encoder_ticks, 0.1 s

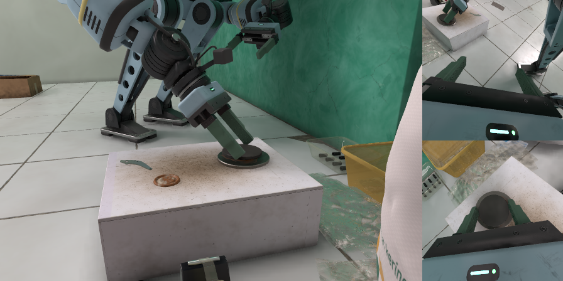R joints 58 42 -56 69 -11 -12 -115, 548 -349 132, 65 15 -75, 23 -97 1, 66. L joints 39 8 -18 96 63 -85 93, 373 20 274, -22 -82 -53, -97 22 7, 110. Torso joints 41. Camera 773 -813 310, -50 81 -31, 85 52 -2
2708,2528,1410,2836,1923,1915,744,66,2491,2134,1842,3146,2765,1085,3109,110,41

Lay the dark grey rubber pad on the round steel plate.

2707,2516,1415,2819,1916,1921,744,60,2491,2134,1842,3146,2765,1085,3109,110,41
